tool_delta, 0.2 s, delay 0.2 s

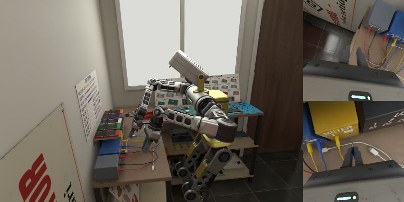R -192 686 1177, -48 88 -3, -7 0 100, 9. L -65 535 779, -42 90 -9, -22 0 97, 21. Base. Camera 740, -2 34 94, 100 6 0

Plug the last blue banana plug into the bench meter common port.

R512499511501500499492 L500500500 B500500500
